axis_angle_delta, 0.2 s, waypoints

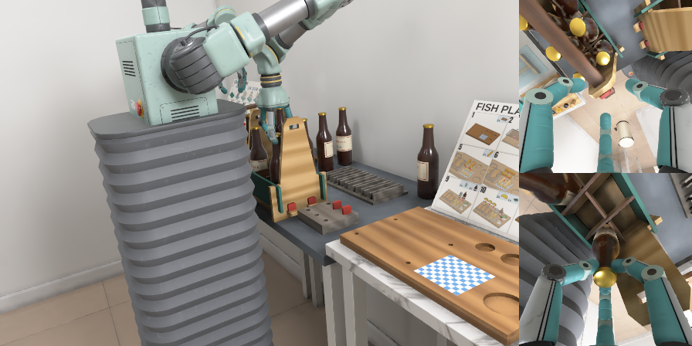R 299 -52 237, -1 -1 -100, 33 -94 0, 21, tips 0 -19 145, 15 9 145, -17 9 146. L 346 320 348, 0 -3 -100, 0 -100 3, 63, tips 0 39 147, 34 -20 147, -34 -20 147. Base. Camera -257 -1132 538, 39 86 -31, 89 -44 -11

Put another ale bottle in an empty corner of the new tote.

right position: 0.1 0.0 -0.2; rotation: 0.78 -0.59 -0.20 0.1; gripper: 0.6; thumb: -0.1 1.4 -0.7; index: -1.8 -1.0 -1.1; middle: 1.9 -1.1 -1.2
left position: 0.0 0.0 0.0; gripper: 6.2; thumb: 0.0 0.1 0.0; index: 0.0 -0.1 0.0; middle: -0.1 0.0 0.0
base: 0.0 0.0 0.0
